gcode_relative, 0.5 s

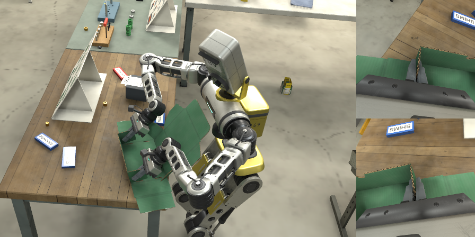R 449 -118 900, 68 3 -73, 3 -100 -1, 5. L 449 118 899, 68 -3 -73, -3 -100 1, 2. Base. Camera 671 1251 2199, -25 -72 -65, -96 26 7

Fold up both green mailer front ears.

T1 G91 G1 X1.5 Y-7.7 Z-0.4 A3.5 B-0.7 C17.4 S42.6
T2 G91 G1 X1.8 Y8.0 Z-0.5 A-3.7 B-0.8 C-17.7 S36.6
